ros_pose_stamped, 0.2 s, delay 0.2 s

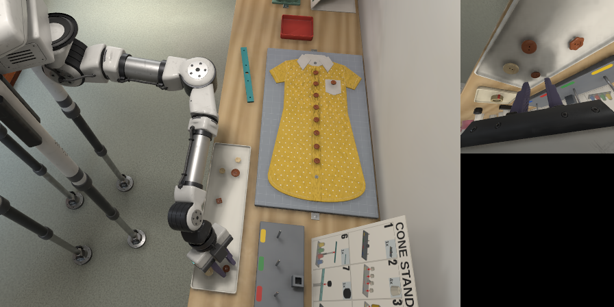R 484 -600 39, 28 -46 -84, 86 52 0, 30. Base. Camera 438 -766 984, 16 46 -88, 94 -33 0
pose: {position: {x: 0.4837, y: -0.5996, z: 0.0393}, orientation: {x: 0.472, y: 0.836, z: -0.139, w: 0.244}}
gripper: {position: 0.0302}
base: {forward: 0.0000, left: 0.0000, turn_left: 0.000}

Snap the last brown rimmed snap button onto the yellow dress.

pose: {position: {x: 0.4840, y: -0.5991, z: 0.0340}, orientation: {x: 0.472, y: 0.836, z: -0.140, w: 0.244}}
base: {forward: 0.0000, left: -0.0003, turn_left: 0.000}
